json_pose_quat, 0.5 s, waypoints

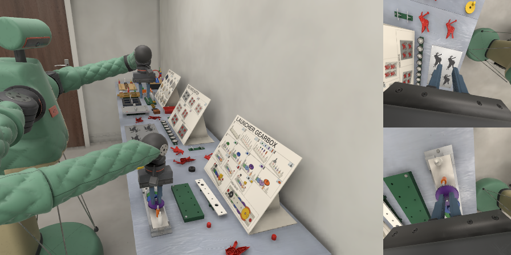R 539 -505 58, 0 0 -100, -100 -4 0, 12. L 568 52 291, 0 0 -100, -100 -3 0, 25. Base. Camera 449 -1209 613, 27 89 -37, 96 -28 3
{"right": {"position": [0.539, -0.505, 0.058], "rotation": [0.001, 0.720, -0.693, 0.003], "gripper": 0.012}, "left": {"position": [0.568, 0.052, 0.291], "rotation": [0.001, 0.716, -0.698, 0.000], "gripper": 0.025}, "base": [0.000, 0.000, 0.000]}

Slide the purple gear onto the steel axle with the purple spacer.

{"right": {"position": [0.539, -0.505, 0.057], "rotation": [0.002, 0.717, -0.697, 0.000], "gripper": 0.025}, "left": {"position": [0.568, 0.053, 0.291], "rotation": [0.002, 0.716, -0.698, -0.001]}}
